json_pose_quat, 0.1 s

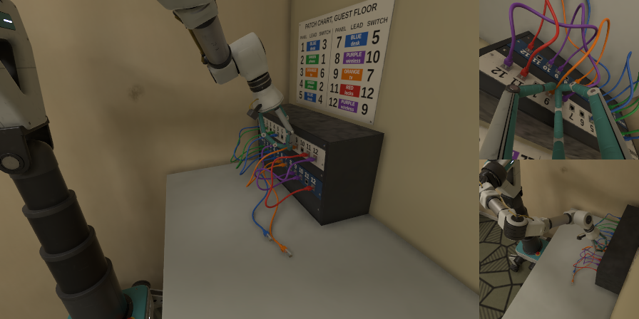R 699 -84 1011, 41 7 -91, -15 99 0, 0, tips 0 -13 198, 2 0 199, -3 0 198. Base. Camera 395 -685 1262, 22 89 -40, 96 -27 -6
{"arm": {"position": [0.699, -0.084, 1.011], "rotation": [0.210, -0.073, 0.975, 0.018], "gripper": 0.000, "thumb": [0.000, -0.013, 0.198], "index": [0.002, 0.000, 0.199], "middle": [-0.003, 0.000, 0.198]}, "base": [0.000, 0.000, 0.000]}

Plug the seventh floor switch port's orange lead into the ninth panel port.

{"arm": {"rotation": [0.215, -0.076, 0.974, 0.018], "gripper": 0.071, "thumb": [0.000, 0.024, 0.180], "index": [-0.046, -0.027, 0.164], "middle": [0.042, -0.025, 0.166]}}
